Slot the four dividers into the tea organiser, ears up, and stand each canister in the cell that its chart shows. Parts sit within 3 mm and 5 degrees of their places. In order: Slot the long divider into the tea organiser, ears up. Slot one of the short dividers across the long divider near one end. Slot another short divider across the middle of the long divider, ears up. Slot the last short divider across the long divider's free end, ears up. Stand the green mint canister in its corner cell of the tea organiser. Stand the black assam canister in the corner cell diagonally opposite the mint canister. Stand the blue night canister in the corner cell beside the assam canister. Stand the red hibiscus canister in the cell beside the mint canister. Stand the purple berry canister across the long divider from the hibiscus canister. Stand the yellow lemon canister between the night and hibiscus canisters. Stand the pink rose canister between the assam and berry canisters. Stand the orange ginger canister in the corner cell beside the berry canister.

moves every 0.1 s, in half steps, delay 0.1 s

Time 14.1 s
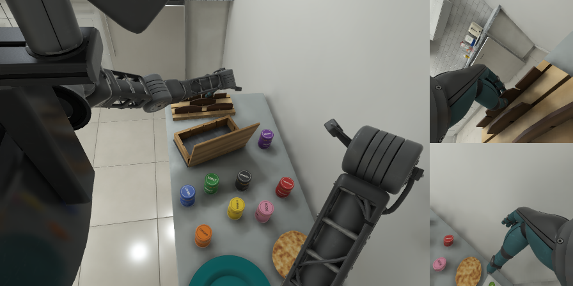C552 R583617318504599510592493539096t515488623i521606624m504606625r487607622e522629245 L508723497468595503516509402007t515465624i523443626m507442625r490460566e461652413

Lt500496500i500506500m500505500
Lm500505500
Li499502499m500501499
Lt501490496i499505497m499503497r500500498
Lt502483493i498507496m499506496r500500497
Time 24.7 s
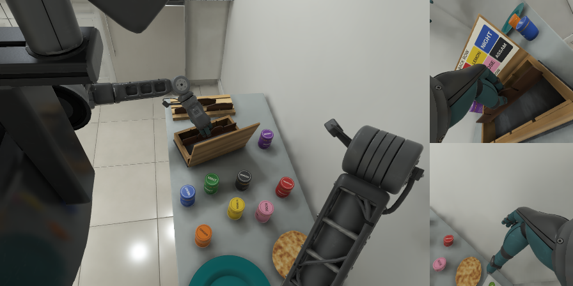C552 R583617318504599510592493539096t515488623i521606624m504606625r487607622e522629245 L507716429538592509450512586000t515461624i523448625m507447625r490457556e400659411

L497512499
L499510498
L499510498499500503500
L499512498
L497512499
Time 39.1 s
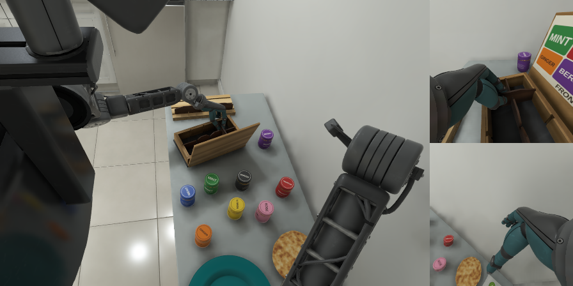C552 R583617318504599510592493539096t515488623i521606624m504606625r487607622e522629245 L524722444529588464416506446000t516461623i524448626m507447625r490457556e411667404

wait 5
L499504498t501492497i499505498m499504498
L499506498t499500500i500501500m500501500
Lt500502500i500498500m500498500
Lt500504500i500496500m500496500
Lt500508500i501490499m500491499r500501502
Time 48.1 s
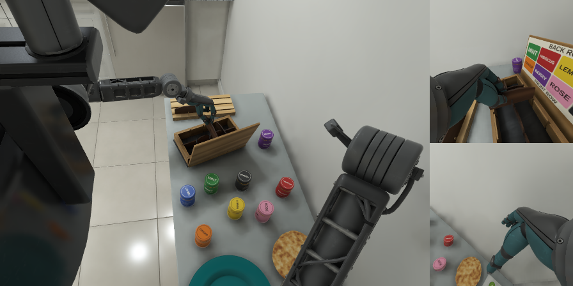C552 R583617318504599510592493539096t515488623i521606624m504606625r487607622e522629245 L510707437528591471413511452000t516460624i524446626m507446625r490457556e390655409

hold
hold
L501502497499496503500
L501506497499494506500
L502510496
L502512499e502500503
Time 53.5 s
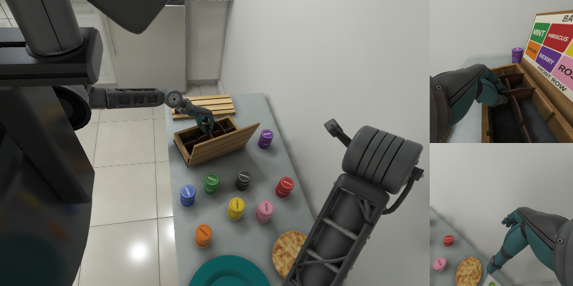C552 R583617318504599510592493539096t515488623i521606624m504606625r487607622e522629245 L510723437530588464415508448001t517461625i524446626m507445625r490457556e394659408

Lt499509499i501491499m500490499r500501502
L500498500i500492500m500492500r500501505
L500486500t499505499m500496500r500501505
L500472500t499501500i499499500m499500501r500501506
L498462504501494502500r500501505
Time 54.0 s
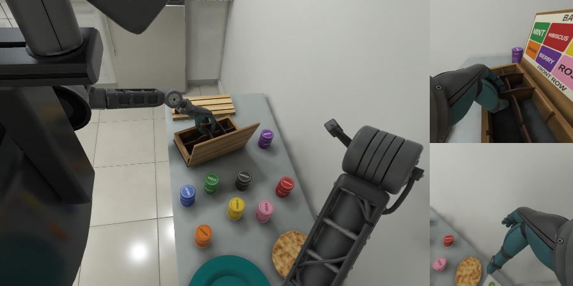C552 R583617318504599510592493539096t515488623i521606624m504606625r487607622e522629245 L510722437530588463415508448019t516470624i524437626m507436625r490458560e394659408

L496460508501486502500r500501504
L486464515501476502500
L475466524501466502500
L466468536501460502500
L464470539501460502500
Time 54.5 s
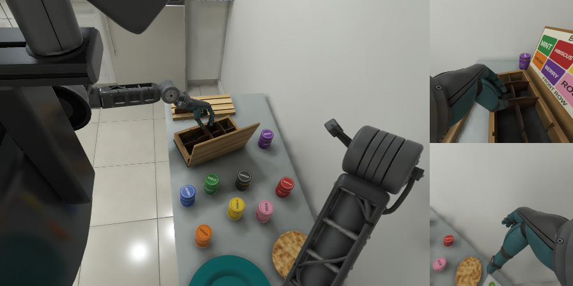C552 R583617318504599510592493539096t515488623i521606624m504606625r487607622e522629245 L507712441535589470425507434018t515470625i524437625m506437626r490460566e388660401

L464474542501460502500
L464476542501460502500
L464482542503460501500
L464486542504460502500
L464492542502460503500
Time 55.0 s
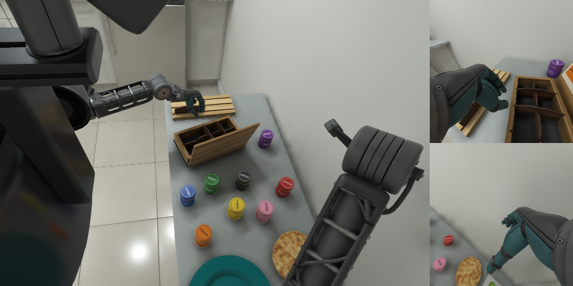C552 R583617318504599510592493539096t515488623i521606624m504606625r487607622e522629245 L499707451542589482449507414018t515470625i524437625m506437626r490460566e387665391

L465494541501460502500
L466500538501460502500
L466506536502460503500
L469512533502460503500e525516476
L472516534502460503500e518508490
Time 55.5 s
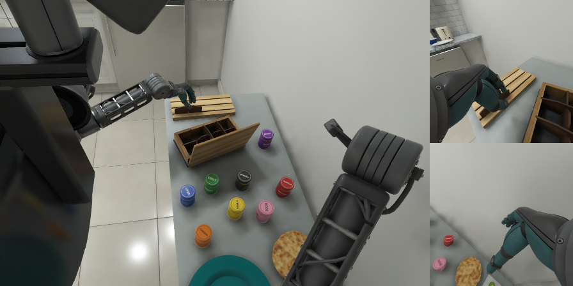C552 R583617318504599510592493539096t515488623i521606624m504606625r487607622e522629245 L490706462543590500484507401018t515470625i524437625m506437626r490460566e394673379

L474520533502462503500e515506497
L478524528503462501500e518510497
L485526520503464501500e516508501
L489522512501468502500e513504505
L494516509501478502500e514502503
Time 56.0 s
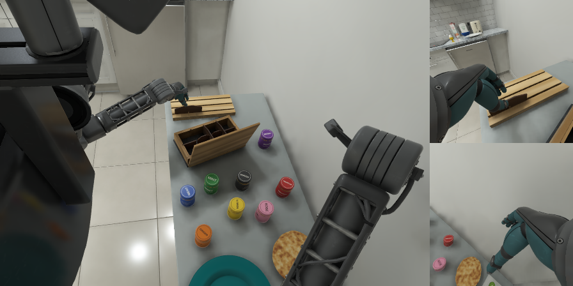C552 R583617318504599510592493539096t515488623i521606624m504606625r487607622e522629245 L484712469540590514517508402018t515470625i524437625m506437626r490460566e398674379

L498510504501488502500
L498506501
L500502500
hold
hold
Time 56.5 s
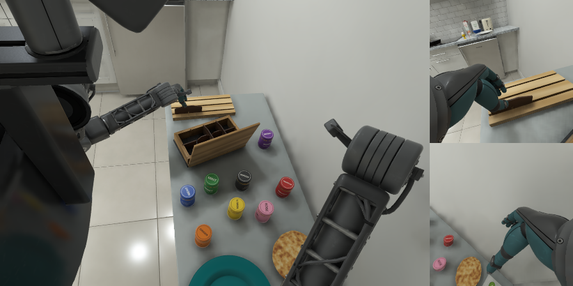C552 R583617318504599510592493539096t515488623i521606624m504606625r487607622e522629245 L483714471538591518524509403018t515470625i524437625m506437626r490460566e400675379

hold
L497512499
L493524500500502500500
L494536499e487496506
L497538499t500494500i500505500m500505500e490496510
L498536501
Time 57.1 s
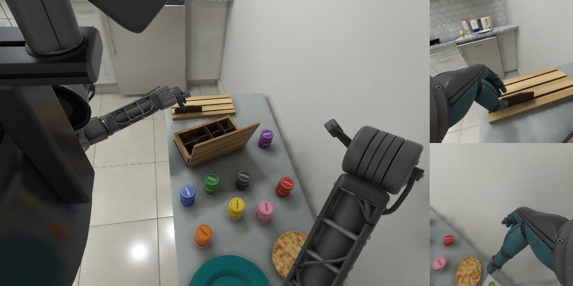C552 R583617318504599510592493539096t515488623i521606624m504606625r487607622e522629245 L483720470538591517523509403015t515468625i524438625m506438626r490460566e398674379

L499532498t500494500i500505500m500506500
L501520497t500495500i500505500m500506500
Lt500495500i500505500m500506500
Lt500495500i500505500m500506500
Lt500496499i499502500m500502499
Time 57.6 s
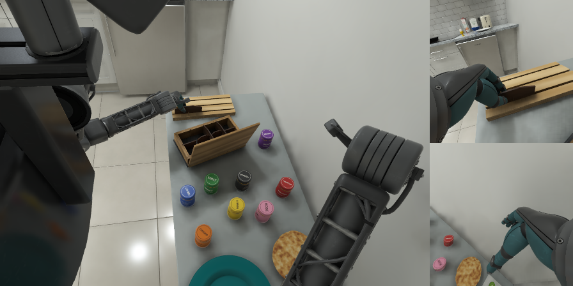C552 R583617318504599510592493539096t515488623i521606624m504606625r487607622e522629245 L482724470538591517523509403001t515462625i524446626m506446627r490460566e399675379

Lt501489496i499504498m500505497r500500499
Lt502482493i498507497m499508495r500500497
Lt502481492i498508496m499509495
Lt502480492i498510496m499510495r500500497
Lr500500497
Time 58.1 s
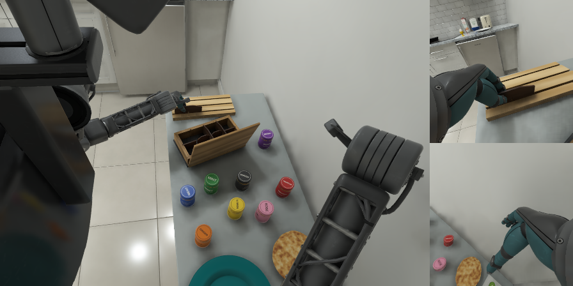C552 R583617318504599510592493539096t515488623i521606624m504606625r487607622e522629245 L482724470538591517523509403000t515460624i524446625m506446626r490460562e399675379

hold
Lr500500497
hold
Lr500499497
L499500503
hold
Lr500499499
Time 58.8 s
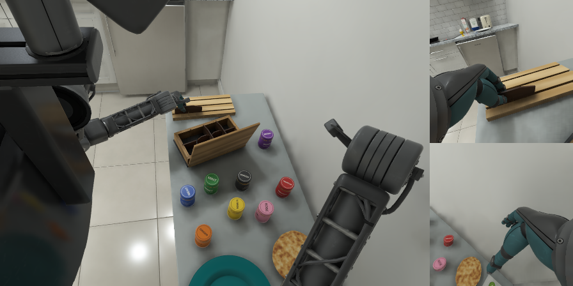C552 R583617318504599510592493539096t515488623i521606624m504606625r487607622e522629245 L482724471538591517523509403000t515460624i524446625m506446626r490459557e399675379

hold
hold
L500486500r500499499
L500474500500502500500
L500466500500506500500
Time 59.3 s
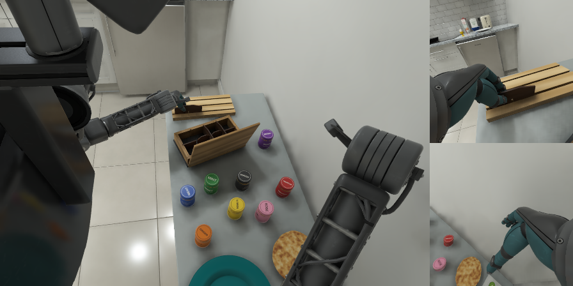C552 R583617318504599510592493539096t515488623i521606624m504606625r487607622e522629245 L483721471538591517523509403000t515460624i524446625m506446626r490457556e399674379

L499468496500510500500
L506464484501522502500
L511460470501532502500
L516456460501538502500e442462528
L517456454499540503500
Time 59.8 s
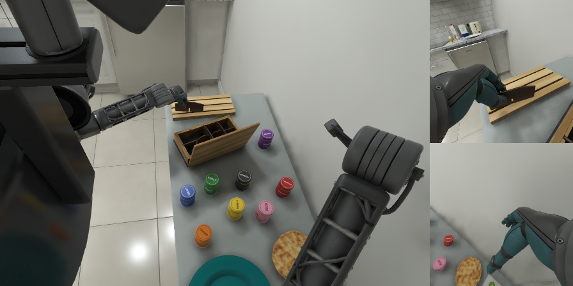C552 R583617318504599510592493539096t515488623i521606624m504606625r487607622e522629245 L484712465540591510503510401000t515460624i524446625m506446626r490457556e389669383

L519458450499542503500
L521464446500540500500
L520468445500540500500
L521472446501540502500
L521476449499542503500
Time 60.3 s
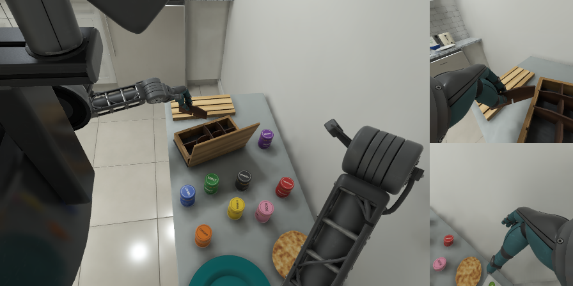C552 R583617318504599510592493539096t515488623i521606624m504606625r487607622e522629245 L489703451540592497469511406000t515460624i524447625m506446626r490457556e378659390

L521482449498540501500e473448548
L519488450498540501500e476446550
L518494451501540502500e484448550
L517500454501540502500e492448552
L516506457501540502500
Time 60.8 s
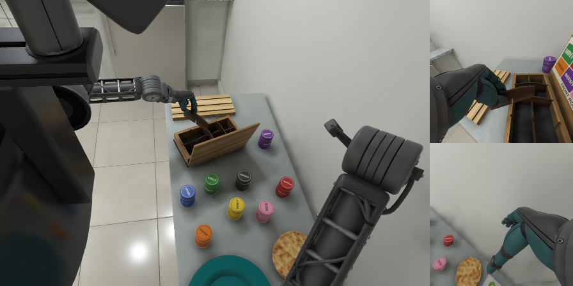C552 R583617318504599510592493539096t515488623i521606624m504606625r487607622e522629245 L493701438535593485439510422000t515460624i524447625m506446626r490457556e373646402

L517514461499540503500
L515520465499540503500e515452557
L512524475498536501500e519466545
L509526482500532500500e519476535
L505522489500522500500e514486524
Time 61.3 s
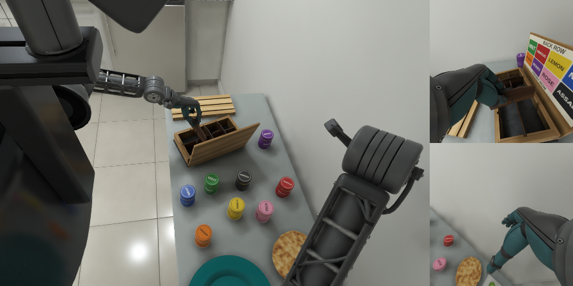C552 R583617318504599510592493539096t515488623i521606624m504606625r487607622e522629245 L496705431528593476418509443000t515460624i524447625m506446626r490457556e376637413

L502512496500514500500e510492515
hold
L500502500
hold
hold
Lt503481492
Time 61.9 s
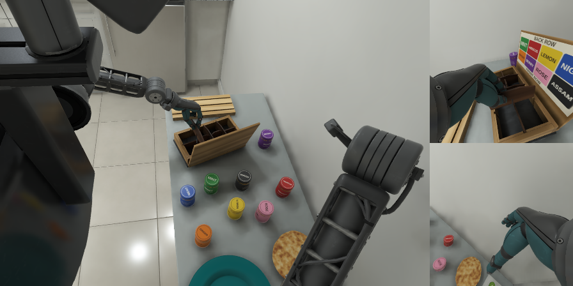C552 R583617318504599510592493539096t515488623i521606624m504606625r487607622e522629245 L496708430525593474414510450000t515460624i524446625m506446626r490457556e378635416

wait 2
L499502498501500502500
L501506497499500503500
L501510497
L500512500
L499514498
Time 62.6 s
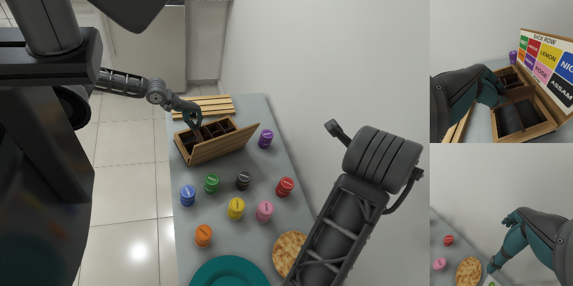C552 R583617318504599510592493539096t515488623i521606624m504606625r487607622e522629245 L496709429524593474414508450000t515460624i524446625m506446626r490457556e379636416

L501514497
L502510496
L502506496
L501506497496500498500
L498510501492500496500
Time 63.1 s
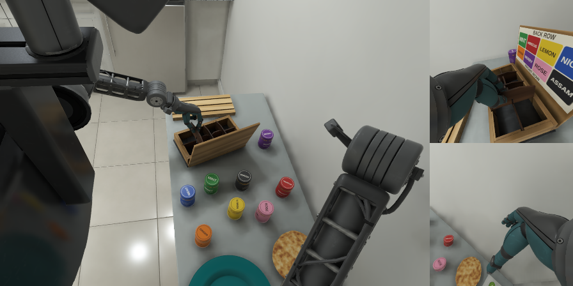C552 R583617318504599510592493539096t515488623i521606624m504606625r487607622e522629245 L497711428524593474414509450000t515460624i524446625m506446626r490457556e379638416

L498510504492500496500
L498510504493500497500
hold
L498502501497500499500
L500500500
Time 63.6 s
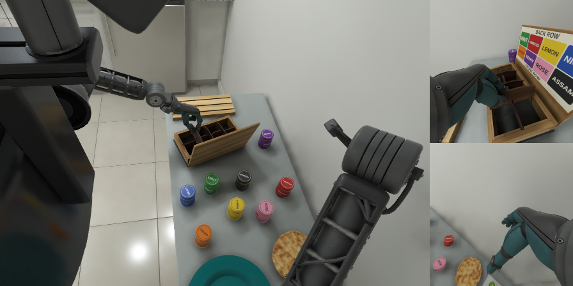C552 R583617318504599510592493539096t515488623i521606624m504606625r487607622e522629245 L496713429527591469414508450000t515460624i524446625m506446626r490457556e380634419

hold
hold
L500502500
L500506500499500498500
L501508502
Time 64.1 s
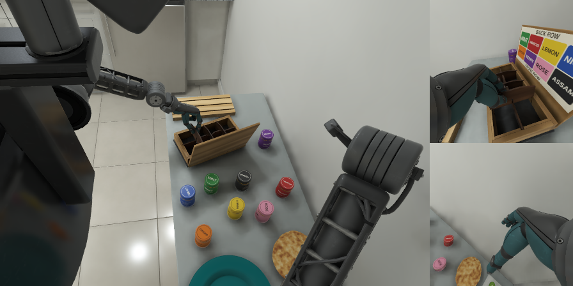C552 R583617318504599510592493539096t515488623i521606624m504606625r487607622e522629245 L496714429527591468414508450000t515460624i524446625m506446626r490457556e381634419

L500510500
L500512500
L500512500
L500512500
L500512500
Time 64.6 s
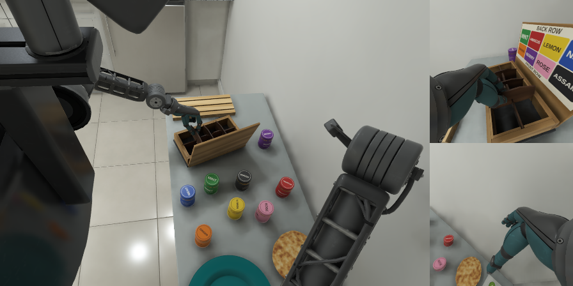C552 R583617318504599510592493539096t515488623i521606624m504606625r487607622e522629245 L496716430527591468414508450000t515460624i524447625m506446626r490457556e382635420

L499512498
L500510500
L500510500
L500512500
L500512500498500501500
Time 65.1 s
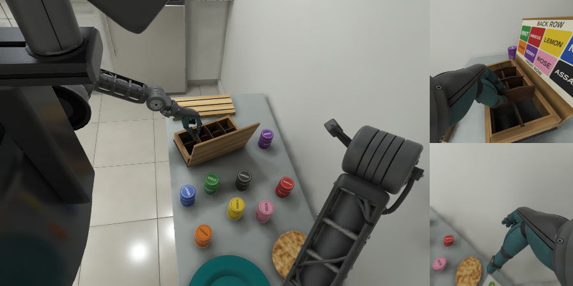C552 R583617318504599510592493539096t515488623i521606624m504606625r487607622e522629245 L496719429528591468414508450000t515460624i524446625m506446626r490457556e382635420

L500512500
L500512500
L500512500
L500512500
L500510500
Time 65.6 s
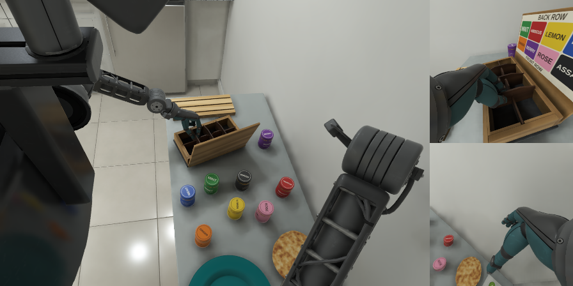C552 R583617318504599510592493539096t515488623i521606624m504606625r487607622e522629245 L496722430527591467414508449000t515460624i524447625m506446626r490457556e384636421

L499510498
hold
L500502500
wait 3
Lt502490497i498505498m499506497
L500504500t499500500i500501500m500501500
Lt500502500i500498500m500498500
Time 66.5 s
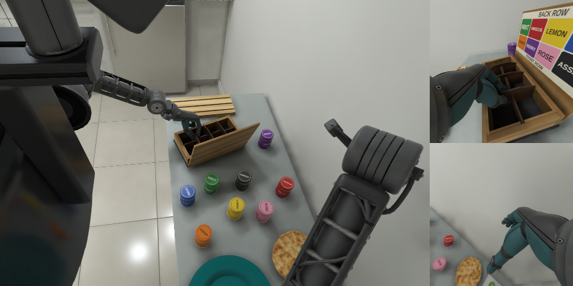C552 R583617318504599510592493539096t515488623i521606624m504606625r487607622e522629245 L496723430527591467414508449000t515461625i524446625m506446626r490457556e385637421

Lt500504500i500496500m500496500
Lt500508499i500490500m500490499r500501503
L500496500i500492500r500502506
L500484500t500504500i500495500m500495500r500502507
L500468500t500505500i499495500m500496500r500501506
